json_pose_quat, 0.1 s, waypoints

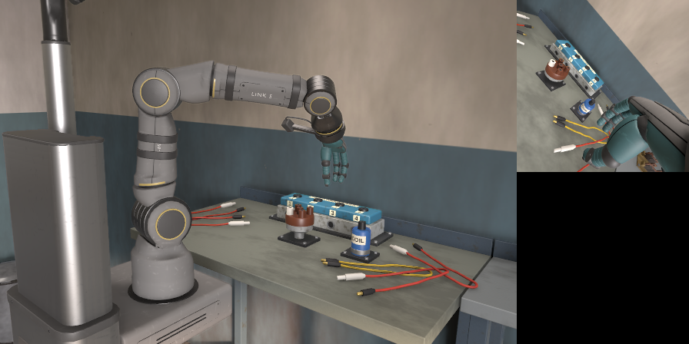R 362 -230 259, 0 1 -100, 100 7 0, 37, tips 13 15 105, 18 65 106, 3 64 105. Base. Camera -480 -706 463, 76 62 -19, 64 -77 1
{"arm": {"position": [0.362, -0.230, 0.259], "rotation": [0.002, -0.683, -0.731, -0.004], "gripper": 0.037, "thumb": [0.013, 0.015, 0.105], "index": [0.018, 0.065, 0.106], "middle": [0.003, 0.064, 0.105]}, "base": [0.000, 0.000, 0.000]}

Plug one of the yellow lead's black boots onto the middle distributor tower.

{"arm": {"position": [0.387, -0.219, 0.226], "rotation": [0.003, -0.651, -0.759, -0.010], "gripper": 0.025, "thumb": [0.013, 0.022, 0.105], "index": [0.018, 0.057, 0.106], "middle": [0.003, 0.057, 0.105]}}
